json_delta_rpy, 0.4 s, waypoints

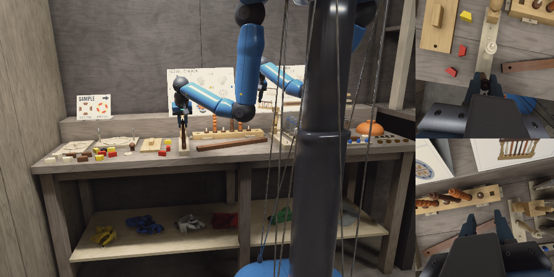R 555 63 232, 41 0 -91, 1 -100 0, 39. L 356 484 156, 41 0 -91, 1 -100 0, 19. Base. Camera -1047 484 478, 96 -8 -27, -9 -100 -3

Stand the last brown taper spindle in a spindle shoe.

{"right": {"position": {"x": -67.9, "y": -123.4, "z": -19.3}, "rotation": {"roll": 0.3, "pitch": 0.4, "yaw": -0.5}}, "left": {"position": {"x": 0.3, "y": 0.2, "z": 0.0}, "grip": 0.00}, "base": {"forward": 0.0, "left": -0.1, "turn_left": 0.0}}
